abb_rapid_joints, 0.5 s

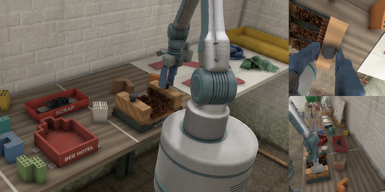R joints 29 25 126 1 30 142, 403 -204 128, -1 1 -100, 14 -99 -1, 48. Torso joints 247. Base. Camera -560 900 843, 62 -62 -48, -66 -75 11
MoveAbsJ [28.9,25.0,125.7,0.5,29.9,142.3], vmax, fine, tool0;
g_MoveTo 48.0;
Set_torso [246.7];
Set_base [0.0,0.0,0.0];

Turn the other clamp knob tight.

MoveAbsJ [25.8,25.7,124.5,0.4,30.0,76.8], vmax, fine, tool0;
Set_base [0.0,0.1,0.0];
